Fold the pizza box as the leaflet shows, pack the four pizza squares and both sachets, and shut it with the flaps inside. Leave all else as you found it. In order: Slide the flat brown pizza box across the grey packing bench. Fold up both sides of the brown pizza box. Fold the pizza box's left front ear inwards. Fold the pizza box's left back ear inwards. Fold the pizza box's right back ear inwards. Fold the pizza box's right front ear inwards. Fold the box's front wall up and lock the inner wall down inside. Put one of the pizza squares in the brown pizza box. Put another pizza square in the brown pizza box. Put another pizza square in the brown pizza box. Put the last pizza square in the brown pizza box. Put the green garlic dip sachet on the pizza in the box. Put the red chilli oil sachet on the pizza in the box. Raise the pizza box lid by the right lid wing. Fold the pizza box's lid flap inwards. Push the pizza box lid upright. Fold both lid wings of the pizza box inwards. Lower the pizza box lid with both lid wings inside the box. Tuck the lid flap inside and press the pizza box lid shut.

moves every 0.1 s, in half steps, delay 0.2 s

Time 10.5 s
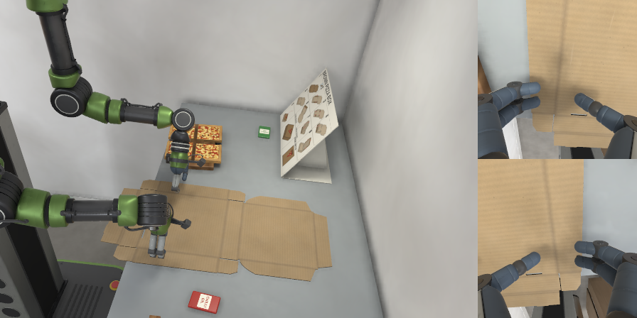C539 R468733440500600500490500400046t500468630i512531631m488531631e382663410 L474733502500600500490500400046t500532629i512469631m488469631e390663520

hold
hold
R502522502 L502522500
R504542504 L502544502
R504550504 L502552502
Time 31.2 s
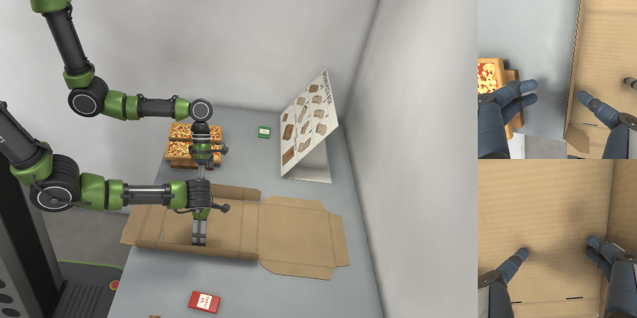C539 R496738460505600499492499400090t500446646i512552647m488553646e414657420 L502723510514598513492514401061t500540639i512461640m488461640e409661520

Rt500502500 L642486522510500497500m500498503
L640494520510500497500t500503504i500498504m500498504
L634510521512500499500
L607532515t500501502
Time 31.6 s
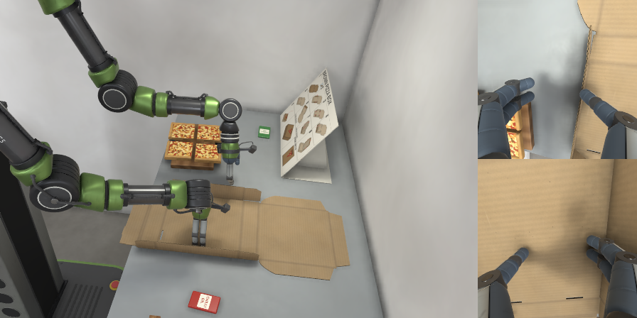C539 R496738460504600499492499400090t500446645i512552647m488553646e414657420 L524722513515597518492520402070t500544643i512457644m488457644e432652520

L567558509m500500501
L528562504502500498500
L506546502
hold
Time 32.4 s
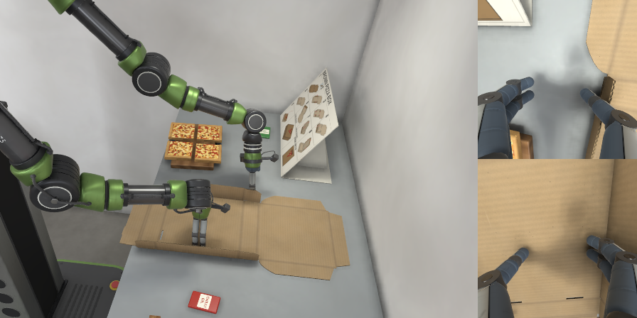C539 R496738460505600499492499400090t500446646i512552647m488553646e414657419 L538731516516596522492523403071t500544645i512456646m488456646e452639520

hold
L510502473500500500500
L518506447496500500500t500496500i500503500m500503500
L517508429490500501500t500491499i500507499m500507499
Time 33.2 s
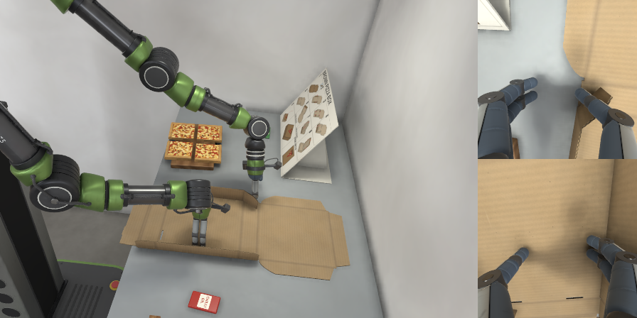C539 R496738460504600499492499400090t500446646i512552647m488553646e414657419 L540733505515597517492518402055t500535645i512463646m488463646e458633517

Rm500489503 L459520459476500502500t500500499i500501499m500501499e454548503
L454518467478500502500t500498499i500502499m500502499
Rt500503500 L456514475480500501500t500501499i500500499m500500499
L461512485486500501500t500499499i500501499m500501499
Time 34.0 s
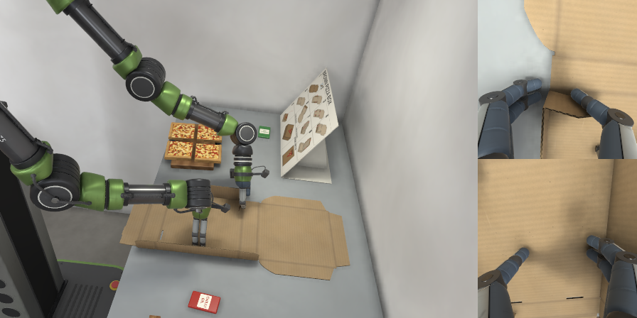C539 R496738460504600498492499400089t500447645i512552647m488553647e414656420 L529738495513599497492498400044t500529641i512469643m488468643e447643518

Rt500502500 L482502499t500501499i500499499m500500499
L484500501t500499498i500501498m500501498
L484500501t500501499i500500499m500500499
L484500503t500498498i500501498m500501498
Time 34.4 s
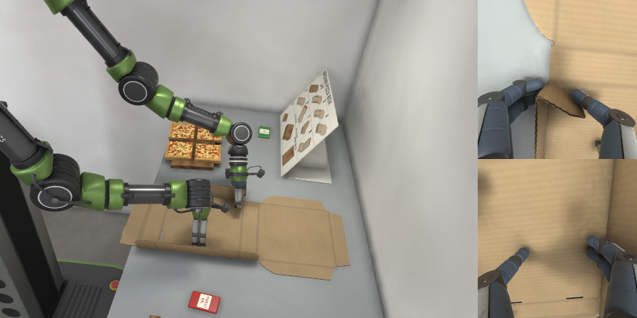C539 R496738460504600498492499400089t500447645i512552647m488553647e414656420 L526738495513599497492498400043t500529640i512469641m488469642e442646518

L486500503t500500499i500500499m500500499
Rt500502501 L486502505t500498499i500501499m500501499
L488500505t500501500i500499500m500499500
Rm500488501 L488502505t500499499i500501499m500500499
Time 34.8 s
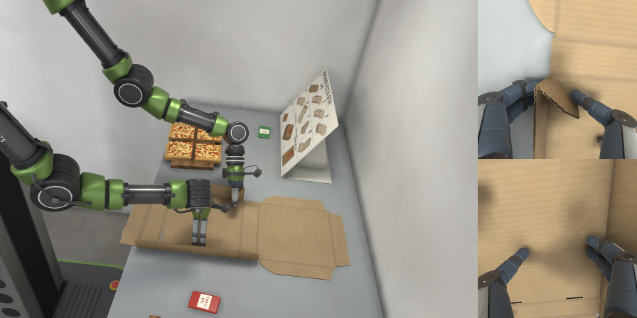C539 R496738460504600498492498400089t500446645i512552647m488553647e414656420 L523738495513599497492498400041t500528638i512470640m488470640e439649518

L490500505t500501500i500499500m500499500
L492500507t500499499i500501500m500501500
L494500506t500501500i500499500m500499500
Lt500499500i500501500m500501500
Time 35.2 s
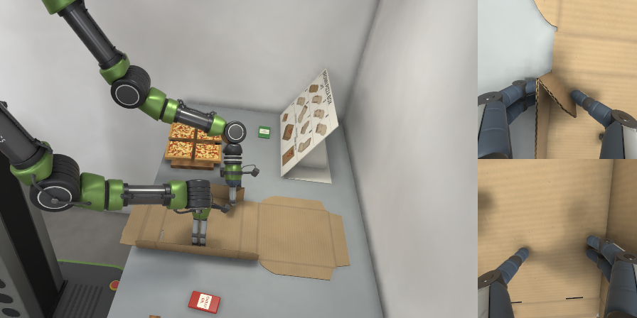C539 R496738460504600499492499400089t500446646i512552647m488553646e414656419 L522738496513599497492498400042t500529638i512470640m488470640e436650519

L496502502t500501500i500499500m500499500
Lt500499500i500501500m500501500
Rm500489502 L500500500t500498500
Lt500497498i500502498m500502498
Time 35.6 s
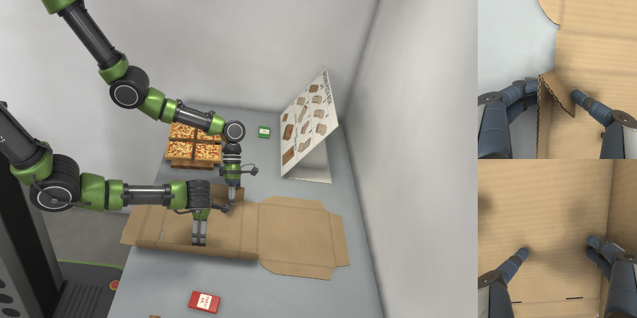C539 R496738460505600499492499400089t500446646i512552647m488553646e414656419 L521738497513599497492498400042t500529638i512470640m488470640e436650519

Rm500489503
Lt500498498
Lt500499498i500501499m500501499
Lt500499498i500501499m500501499
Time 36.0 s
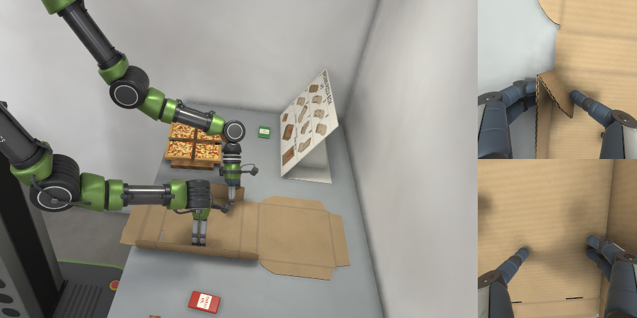C539 R496738460504600499492499400089t500446646i512552647m488553646e414656420 L521738497513599497492498400037t500526636i512472638m488472638e436650519

Rm500488502 Lt500499498i500501498m500501498
Rt500502500 Lt500499498
Lt500499498i500500498m500500498
Lt500491490i500509491m500509491
hold
Lt500487493i500513494m500513494
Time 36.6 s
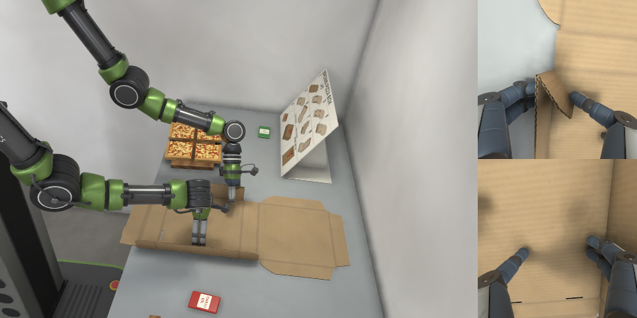C539 R496738460504600498492499400089t500446645i512552647m488553646e414656420 L521738497513599497492498400031t500523631i512475633m488475633e436650519

Lt500494499i500508498m500507498
L502500496t500497501m500505500
L504500494t500499501i500504499m500503499
L505500492m500503499
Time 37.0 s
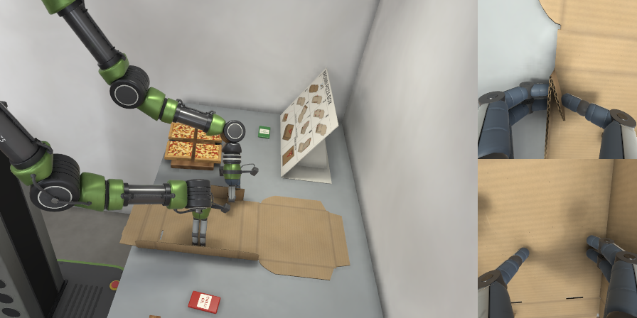C539 R496738460504600498492499400089t500447645i512552647m488553646e414656420 L521738497513599497492498400012t500514626i512484629m488484629e436650519

L507500491t500497499i500504499m500504499
L509498491t500499500i500501500m500501500
L511498489t500501500i500499500m500499500
L515498489t500503500i500498500m500498500
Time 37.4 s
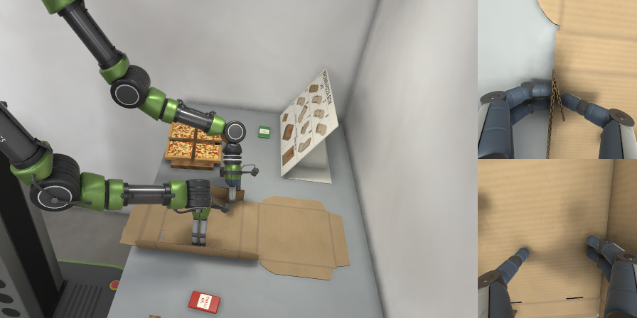C539 R496738460505600498492499400089t500447645i512552647m488553646e414656420 L522738497513599497492498400010t500512626i512485629m488485629e437650519

Rm500487502 L517498489t500501500i500501500m500501500
L517500491t500501500i500500499m500501500
Rt500501501 L518500493t500504500i500497499m500498499
L520498493t500512502i500492500m500493500
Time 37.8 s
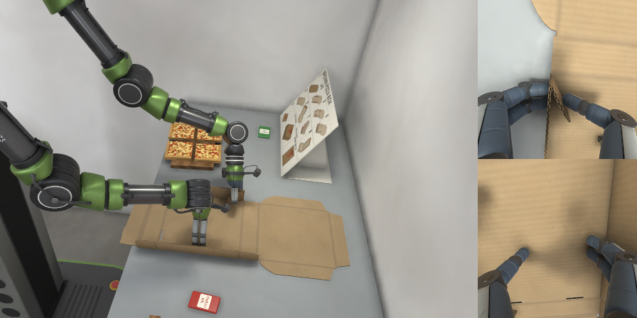C539 R496738460505600498491499400089t500447645i512552647m488553647e414656420 L524738495513599497492498400016t500515626i512481630m488481630e440648518

L520498495t500510502i500495500m500495500
Rt500501500 L520498497t500514502i500491501m500490500
L522500500t500506501i500495501m500492500
L526500502t500506501i500494501m500492500
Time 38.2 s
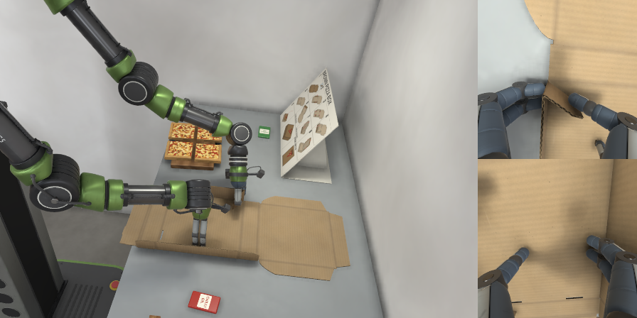C539 R496738460504600499491499400089t500446646i512552647m488553646e414656419 L527738494513599497492498400036t500527628i512474630m488474630e444645518

R494516498 L534500504m500497500
R494496498 L536498505504500500500i500498500
R494472498m500487502 L539496509506500500500m500501501
R498452496 L529486508
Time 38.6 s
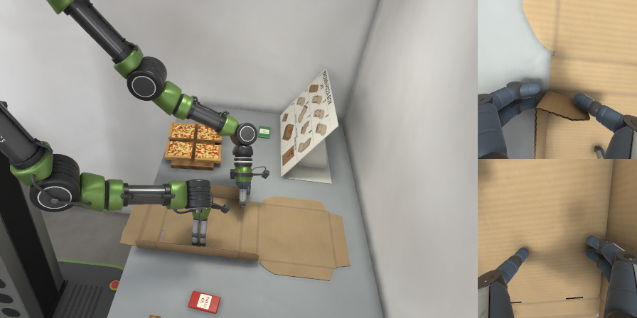C539 R496738460505600498492499400089t500447646i512552647m488552647e413656419 L532738495513599497492498400047t500532629i512468631m488467630e452638517

R502438494504498498500m500497500 L514470505504500500500
R501434492t500499500m500508499 L496458502
R499436490m500510498 L490452501
R514444475496500498500t500501500i500498500m500507499 L482450495t500503503i500497503m500497503
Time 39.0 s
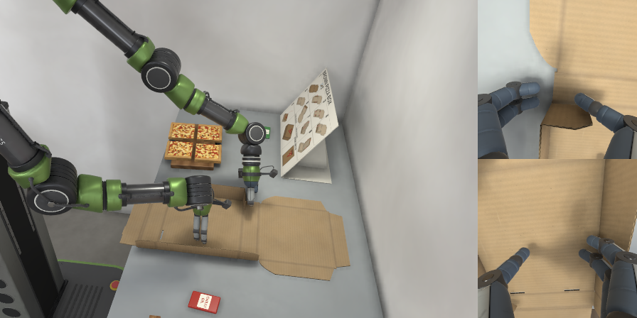C539 R497731459505600501493501400084t500447646i512552647m488544648e410658418 L537736496513599499492501400047t500532629i512468631m488468631e455636517

R543456449490500497500m500503499 L467450488500500502500
R569470423486500495500t500501500i500499500m500499500 L453456481t500505506i500495506m500495506
R582480406482500495500t500506500i500495500m500494500 L442466476500500504500
R585486400482500495500t500501500i500499500m500500499 L438478474500500504500t500505507i500496507m500496507
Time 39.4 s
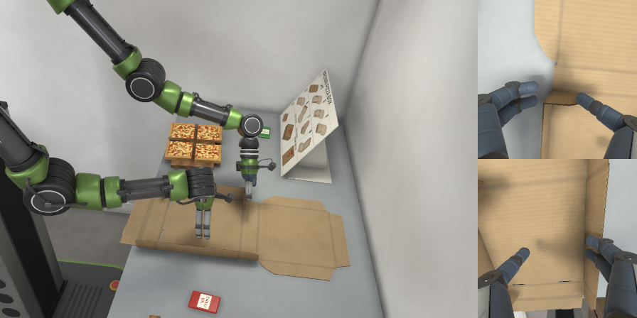C539 R502723453507600497493497400086t500448646i512551647m488550647e413657417 L532728495513599500492501400054t500536633i512465634m488464635e445645517

R585490398480500495500t500506500i500495500m500496500 L436484472498500504500i500497505
R585492398480500495500t500503500m500498500 L434486474498500504500t500505507i500496507m500496507
R585492398480498495500t500504500m500496500 L436486474498500504500m500497504
R583502402479498493500t500508500i500493500m500492500 L436488474498500504500t500505505i500496505m500496505
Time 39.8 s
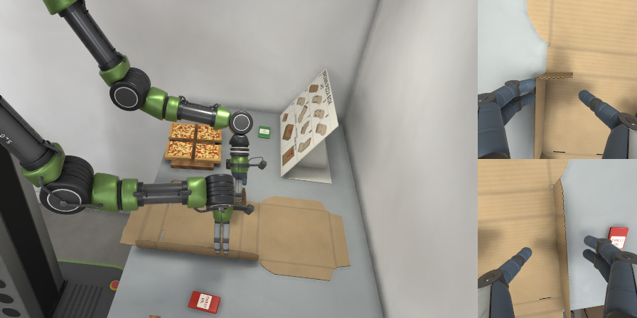C539 R516721436509599487493487401076t500453646i512547647m488546647e424652416 L523724491511599499492500400065t500542641i512459642m488459642e433652516

R578518408481498493500t500503500i500497500m500498500 L438490474498500506500t500503503
R561542428486500495500t500499500i500499500m500501500 L436494474t500504502i500495502m500496502
R537560453 L436496474498500504500i500497500m500497500
R515560479496500498500 L436498474498500504500t500505500i500495500m500495500
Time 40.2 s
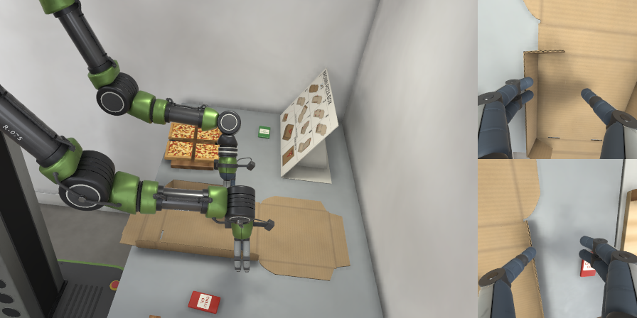C539 R529723421512597477493478403068t500457646i512543647m488542647e437644413 L513723487508600499492499400075t500547645i512454647m488454647e424656516

R502540494 L436500476498500504500
L438514476498500504500t500505500i500495500m500495500
L442540478498500504500
R496500500t500500499 L455566483
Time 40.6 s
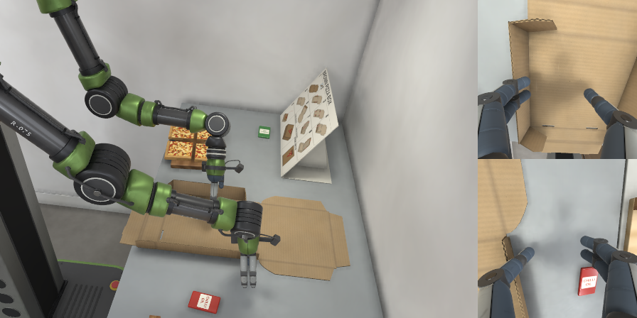C539 R531731418512596475493476403071t500455646i512543647m488544647e443640412 L503723482506600498492498400085t500552646i512449647m488450647e416659516

L473582490
L486580495
L494562498
L496544500
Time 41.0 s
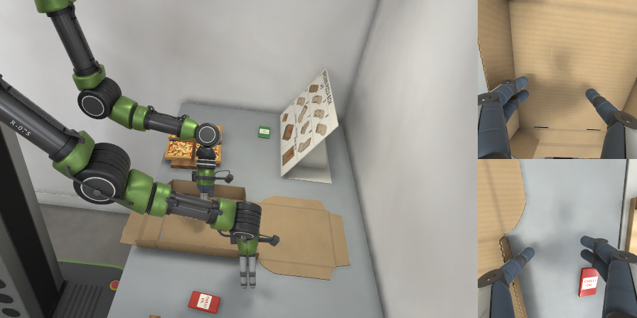C539 R531731418513596475493476403071t500456645i512543647m488544647e443640412 L498734480505600498492498400089t500554646i512448647m488448647e413659516

Rt500499500 L498530500500500500500
L498526502
hold
hold
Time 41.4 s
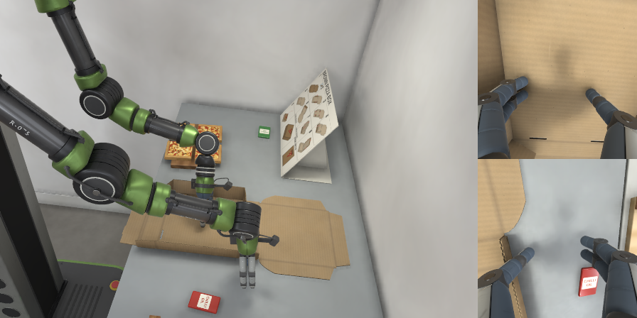C539 R531731418513596475493476403071t500455645i512543647m488544647e443639412 L497738480505600499493500400090t500554646i512447646m488446645e415658515

Li500501500m500502502
hold
hold
Rt500500501
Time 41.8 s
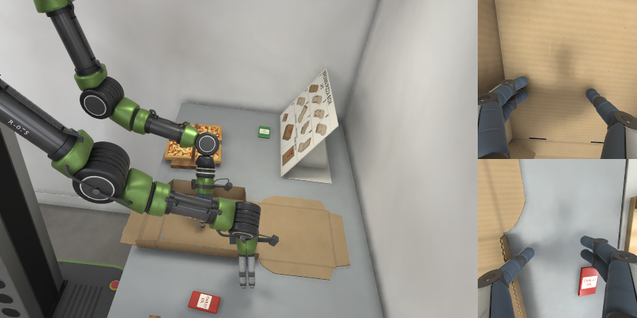C539 R531731418513596475493476403071t500455645i512543647m488544647e444639412 L498738480504600500493500400090t500554646i512447646m488447645e416658515

Li500501501m500502503
R502500502
R504500504
Lm500503503
hold
Rt500500499 Lt500499500
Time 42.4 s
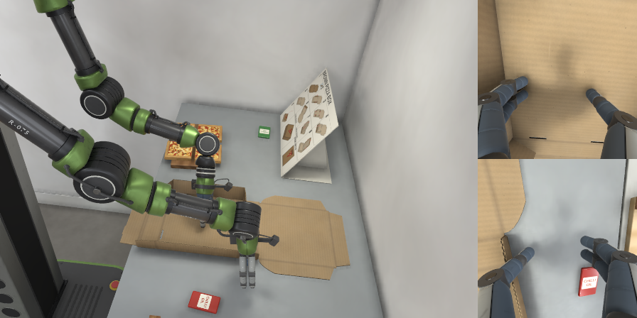C539 R531731419513596475493476403071t500455646i512543647m488544647e444639412 L498738480504600500493501400090t500554646i512447647m488447646e416658515

hold
Li500501500
R502502506m500499500
R516502525502500500500t500504500i500497500m500497500
R527506548504500500500t500507500i500494500m500494500
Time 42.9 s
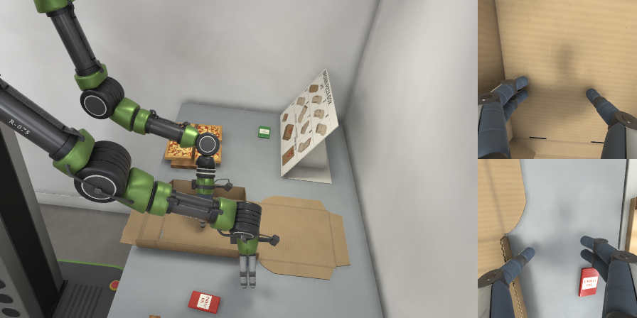C539 R531731419513596475493476403071t500456645i512543647m488544647e445638413 L498738480504600501493501400090t500554645i512447647m488447646e416658515

R527508566508500499500t500511499i500491499m500491499
R515508569512502499500t500510498i500492499m500492499 Lm500504502
R504506552512502499500t500507498i500494499m500493499 Li500500499
R498504530t500505498i500495498m500495498 Lm500504503
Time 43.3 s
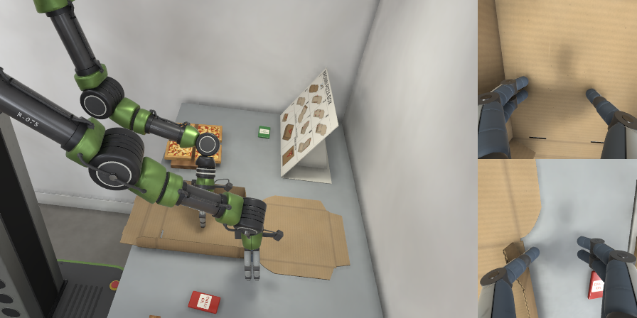C539 R535732427513597479493480402051t500467644i512535646m488536646e454628416 L498738480504600501493501400089t500554645i512448647m488447646e416658515

Li500499500
Rt500500498m500498498
Ri500499499 Lm500504502
Rt500499499i500499499m500499499 Lm500505502
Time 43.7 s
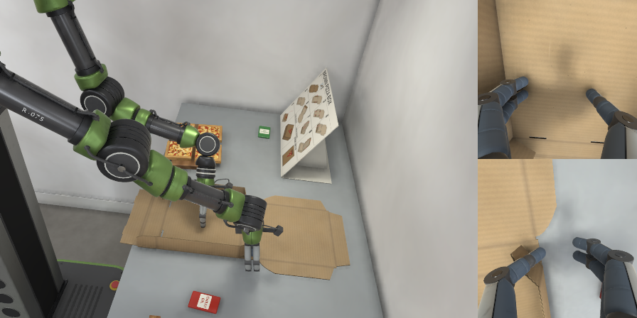C539 R535733430513598482492483402039t500474641i512531644m488530644e456626417 L498738480504600501493501400090t500554645i512447646m488447647e416658515

Rt500499499i500499498m500499499
Rm500499498
Rt500498499i500500498
Rt500498499
R500506502498498496500t500495499i500502499m500502499 Lm500505502
R500514504497496488500t500498499i500500499m500500499
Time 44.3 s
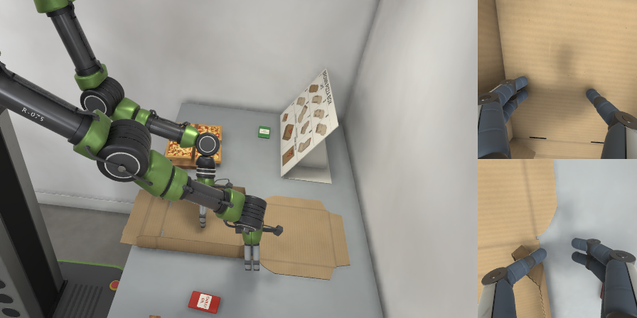C539 R535733431513598482492483402036t500475639i512529641m488529641e456626417 L498738480504600501493501400090t500554645i512447647m488447647e416658515

R497518508499496484500t500496500i500501499m500502499
R491516515503498486500t500499499i500499498m500499498 Lt500498501
R480512523508498493500t500496499i500501498m500501498
R468512534512498501500t500497499i500499498m500499498 Lm500506502
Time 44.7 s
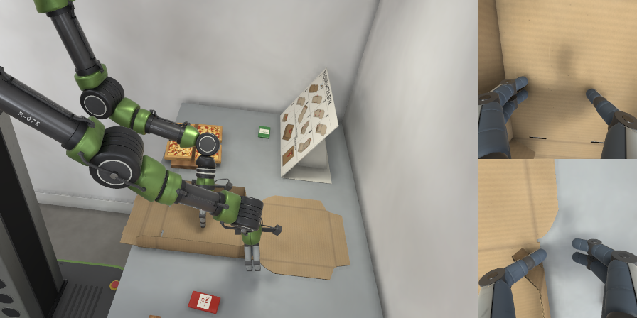C539 R536733431519597483492484402037t500476637i512530640m488530640e451631417 L498738480504600501493501400090t500554645i512447647m488447646e416658515

R457512541514498505500t500496499i500498497m500499497
R449516542517498509500t500493498i500500496m500500496
R456512533517498507500t500494496i500502494m500501494 Lm500507503
R462512525515498507500t500494495i500503494m500503494 Lt500499500
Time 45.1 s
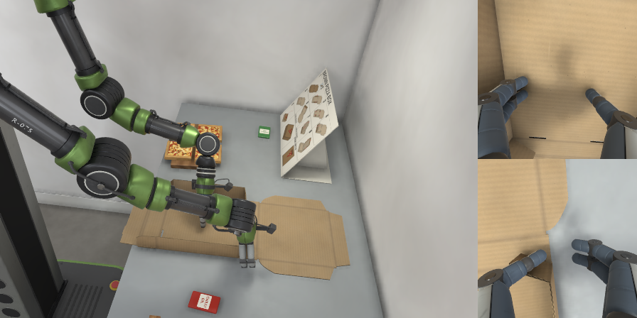C539 R531735436519598491492493401037t500474634i512528636m488528636e442640416 L498738480504600500493500400090t500554646i512447647m488447646e416658515

R469510516510500505500t500499496i500500496m500500496 Lt500498500
R473506510506500506500
R476502508
R480502507502500504500t500504499i500497499m500497499
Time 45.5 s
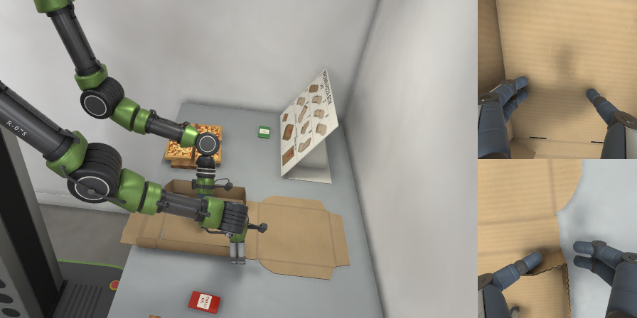C539 R525737440516599498492499400042t500470629i512529631m488529631e438644416 L498738480504600501493501400090t500554646i512447647m488447647e416658515

R480502505t500507498i500495499m500495499 Lm500507502
R484500503500500502500t500510497i500493498m500493498
R484500501t500507498
R484500501i500495499m500496499
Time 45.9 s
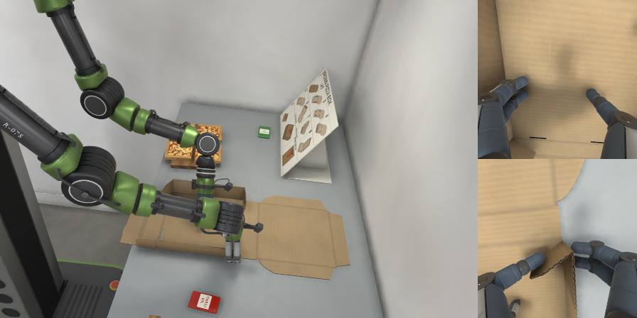C539 R522737441514599499492500400031t500477627i512525630m488525629e435646416 L498738480504600501493501400090t500554645i512447647m488447646e416658515

R486500501t500500501i500497499
R486500501t500503500i500495499m500495499
R486502499i500495499 Lt500498500
R488500499t500505498i500495499m500495499
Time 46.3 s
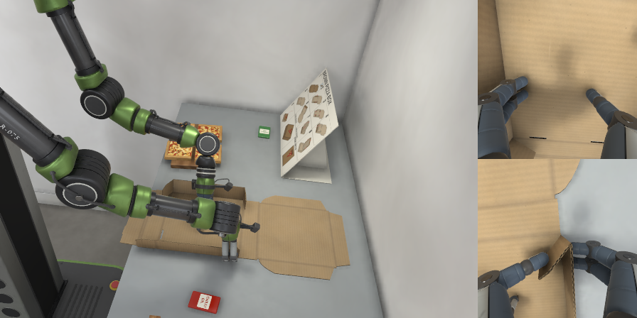C539 R519737440514599499492500400024t500480627i512522629m488521629e431648415 L498738480504600500493501400090t500554645i512447647m488447646e416658515

R490500497t500505498i500495499m500495499 Lm500508502
R492500497
R492500497t500505499i500494499m500495499 Lt500497501
R494500496t500503500m500496500 Lm500508503
